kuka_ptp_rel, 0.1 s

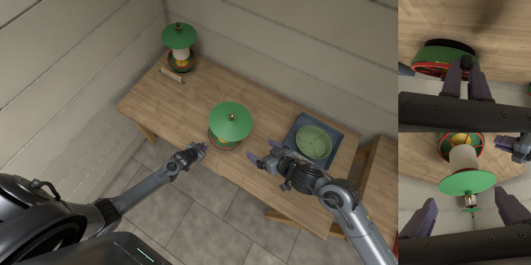R joints 42 45 -65 105 -39 -17 60, 497 -65 343, 35 62 -70, -87 50 1, 94. L joints -11 3 -14 76 3 -21 2, 458 160 85, 70 -12 -71, 17 99 0, 17. Torso joints 649. Base. Camera 207 30 1016, 31 20 -93, 54 -84 0

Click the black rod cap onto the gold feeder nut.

L: PTP_REL {A1 -1.61, A2 0.66, A3 -0.09, A4 5.61, A5 -0.42, A6 -3.94, A7 -0.18}
L: GRIP(0.0)
